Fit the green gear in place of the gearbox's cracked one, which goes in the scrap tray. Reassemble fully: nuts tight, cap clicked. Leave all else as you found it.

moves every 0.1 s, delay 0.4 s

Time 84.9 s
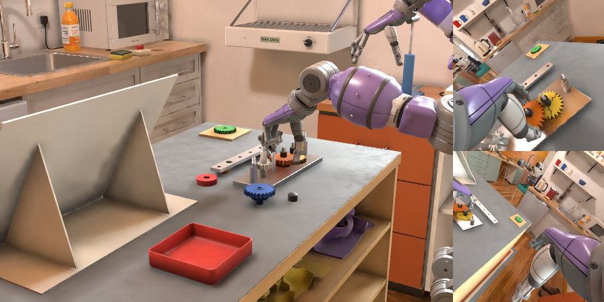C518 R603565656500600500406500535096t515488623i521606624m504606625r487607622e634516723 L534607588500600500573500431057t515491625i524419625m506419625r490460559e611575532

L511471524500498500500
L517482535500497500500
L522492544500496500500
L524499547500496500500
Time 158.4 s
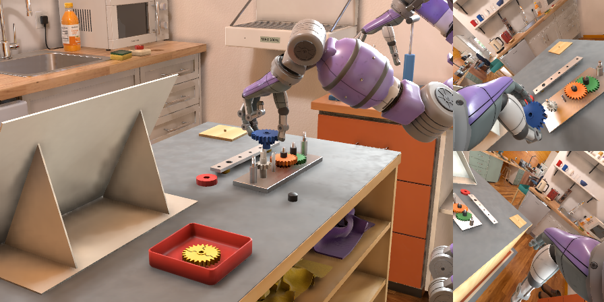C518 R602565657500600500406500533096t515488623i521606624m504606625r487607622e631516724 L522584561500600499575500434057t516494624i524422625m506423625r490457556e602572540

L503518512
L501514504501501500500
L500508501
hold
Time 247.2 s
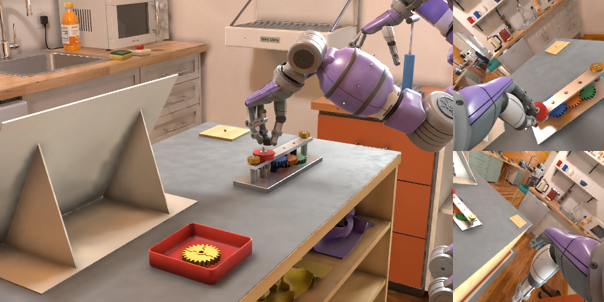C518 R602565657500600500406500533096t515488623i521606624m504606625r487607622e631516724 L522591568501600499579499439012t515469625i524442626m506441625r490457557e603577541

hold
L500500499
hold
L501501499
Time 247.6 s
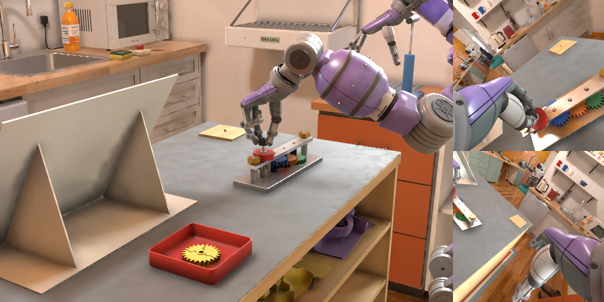C518 R602565657500600500406500533096t515488623i521606624m504606625r487607622e631516724 L521593570501600499581499441012t515469625i524442626m506441625r490456556e603578541

L501502499
L501503500
L500504500
L500505500
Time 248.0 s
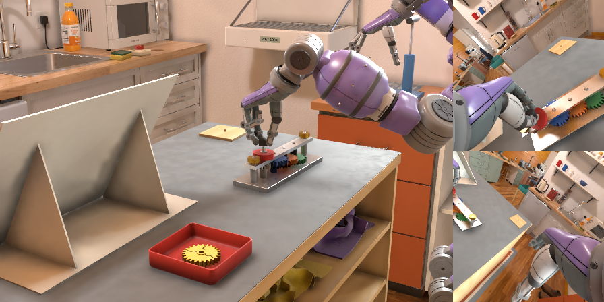C518 R602565657500600500406500533096t515488623i521606624m504606625r487607622e631516724 L521593569501600500581499441012t515469625i524442626m506441625r490456556e603578541

L500505500
L500504499t501489497m500504498
L500503499
hold
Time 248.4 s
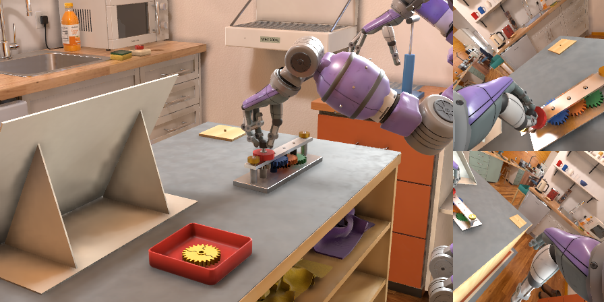C518 R602565657500600500406500533096t515488623i521606624m504606625r487607622e631516724 L521594569501600500581499441012t515469625i524442626m506441625r490456556e604578541

hold
hold
Lt502484495i498510497m500507497r500501501
L500501500t502477492i497513495m500510495
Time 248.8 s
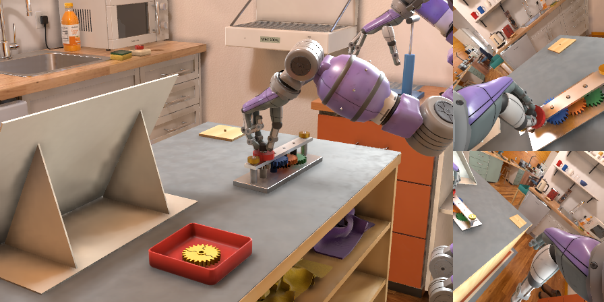C518 R602565657500600500406500533096t515488623i521606624m504606625r487607622e631516724 L521596569501600500581499441012t515468625i524442626m506441625r490456556e604579541

L500503500i497514495
L500504500t503477492r500500499
L500505499
L500507499
L500508499
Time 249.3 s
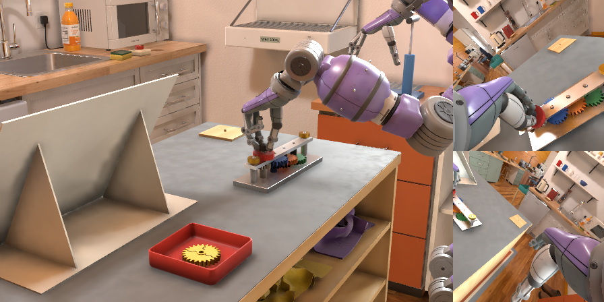C518 R602565657500600500406500533096t515488623i521606624m504606625r487607622e631516724 L521596569501600500581499441011t514467625i524442626m507441625r490457557e604579541

L500509500
hold
hold
L500505499
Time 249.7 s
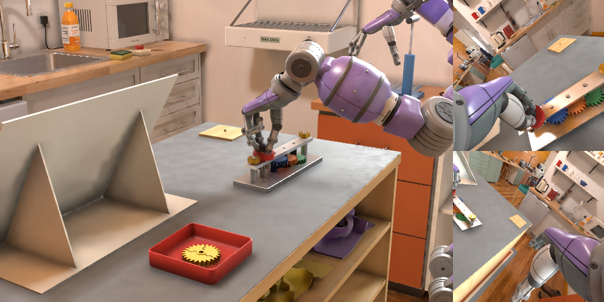C518 R602565657500600500406500533096t515488623i521606624m504606625r487607622e631516724 L521596569500600500581500441010t514467625i525443626m507441625r490457556e605579540

L500501499
L499499499
L500497499t505477492m499510496
L500497499
hold
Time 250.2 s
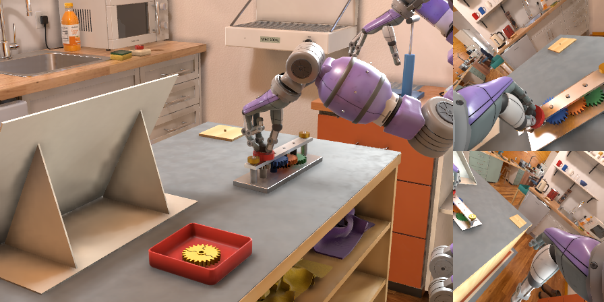C518 R602565657500600500406500533096t515488623i521606624m504606625r487607622e631516724 L521596569500600500581500441010t514467625i525443626m507441625r490457556e604579540

hold
Lt502488497i498507498m499505498
L500499500t499500500i500501500m500501500
Lt500501500i500499500m500499500
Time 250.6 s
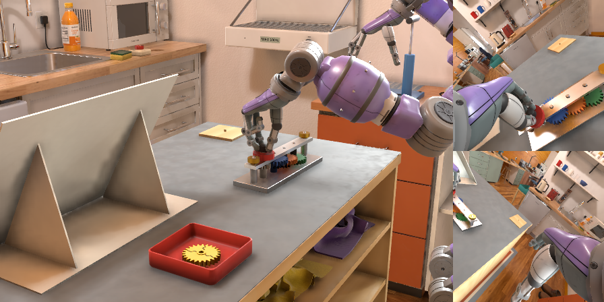C518 R602565657500600500406500533096t515488623i521606624m504606625r487607622e631516724 L521596569501600500581499441011t514468625i525442627m506441625r490457556e604579541

Lt500501500i500498500m501498500
Lt501501499i499498499m500498499
Lt500502499i500497499m500497499
L500498500t501507500i499489499m500492500r500501504
L500497500t501512500i499483499m500487501r500502506
L500496500t501515500i499483499m500484500r500503507
L501493499t500510500i499490500m500489500r500501505
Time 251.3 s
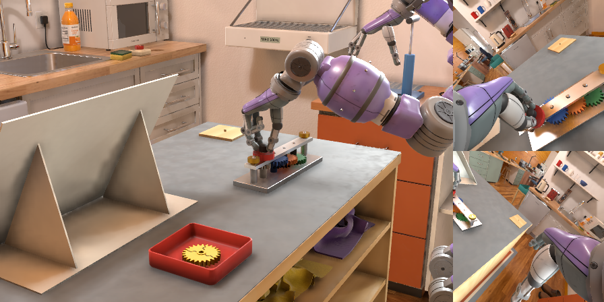C518 R602565657500600500406500533096t515488623i521606624m504606625r487607622e631516724 L521596569501600500581499441017t514470624i525439626m506438625r490457556e604579541

L506485496m500495500r500500504
L512476491
L522468484r500500502
L530465479i500501500
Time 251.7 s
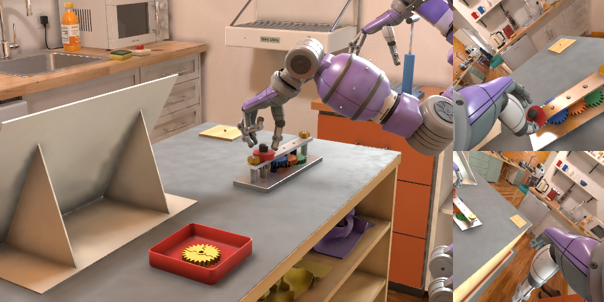C518 R602565657500600500406500533096t515488623i521606624m504606625r487607622e631516724 L522594569501600500581499441048t515484625i524421625m507422625r490460563e604578541

L527471482
L519479487
L510489493
hold
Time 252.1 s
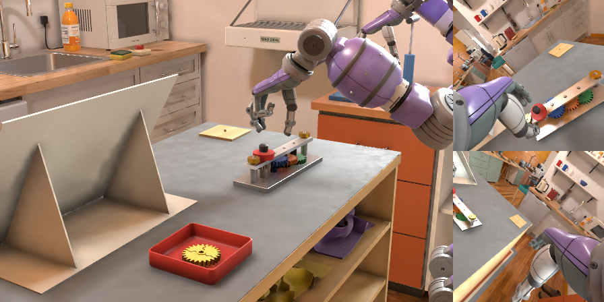C518 R602565657500600500406500533096t515488623i521606624m504606625r487607622e631516724 L530581563500600499581499441051t515486625i523420625m507421626r490460566e609572535

L501500500
hold
hold
hold
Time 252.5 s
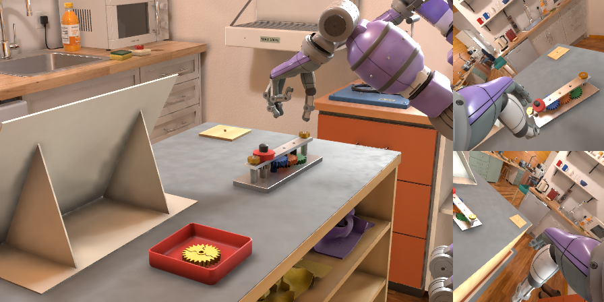C518 R602565657500600500406500533096t515488623i521606624m504606625r487607622e631516724 L535575559500600499581499441050t515486625i523421625m507421626r490460566e612568532

hold
hold
hold
hold
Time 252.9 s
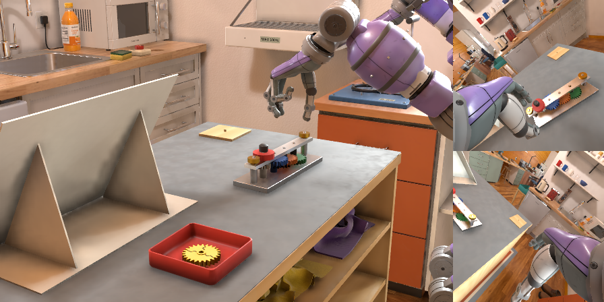C518 R602565657500600500406500533096t515488623i521606624m504606625r487607622e631516724 L536575559501600500581499441050t515486625i523421625m507421626r490460566e613568532

hold
hold
hold
hold
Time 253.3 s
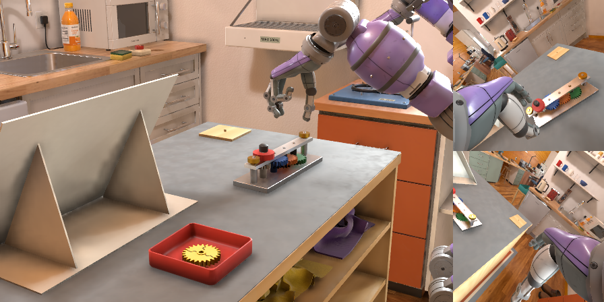C518 R602565657500600500406500533096t515488623i521606624m504606625r487607622e631516724 L536575559501600500581499441050t515486625i523421625m507421626r490460566e613568532

hold
hold
hold
hold
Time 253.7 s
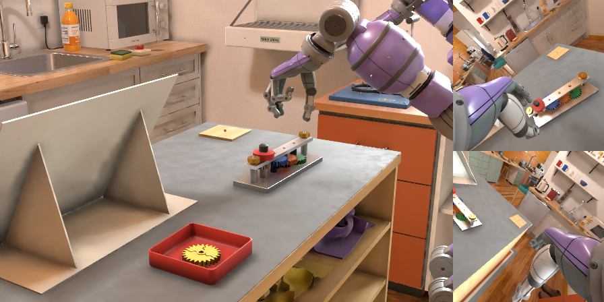C518 R602565657500600500406500533096t515488623i521606624m504606625r487607622e631516724 L536575559501600500581499441050t515486625i523421625m507421626r490460566e613568532

done
